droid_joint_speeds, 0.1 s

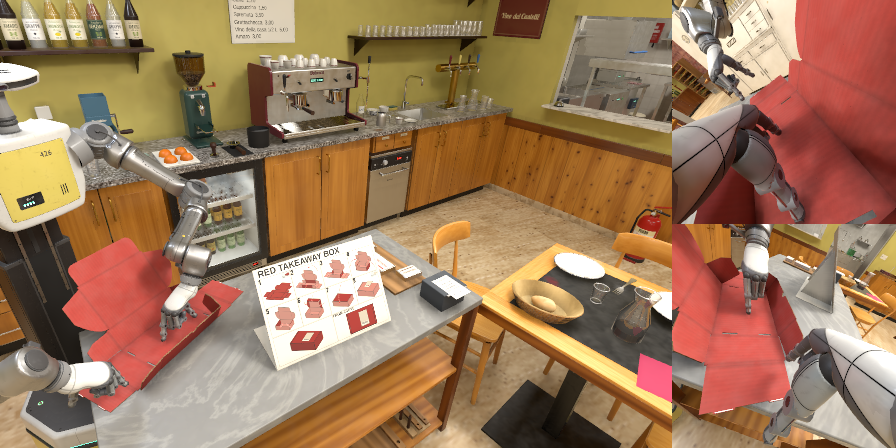R joints 79 56 -130 76 6 31 88, 632 -277 854, -23 8 -97, 55 83 -6, 71, tips 9 -10 133, 16 107 136, 7 47 80, -11 44 72. L joints 48 32 -63 90 79 -53 -36, 597 14 814, 0 -2 -100, 0 100 -2, 75, tips 9 12 132, 17 -112 134, 7 -47 80, -11 -44 71. Torso joints 795. Base. Camera 1434 -615 1723, -36 79 -49, 90 43 3

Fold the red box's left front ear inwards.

[-0.03, -0.21, 0.08, -0.41, -0.16, -0.08, -0.35, 0.31, 0.000, 0.000, 0.000, 0.000, 0.000, 0.000, 0.000, 0.000, 0.000, 0.000, 0.000, 0.000, 0.00, 0.00, 0.00, 0.00, -0.01, 0.00, 0.01, 0.31, 0.000, 0.000, 0.000, -0.006, -0.010, 0.000, 0.000, 0.000, 0.000, 0.000, 0.000, 0.000, 0.000, 0.000, 0.000, 0.00]
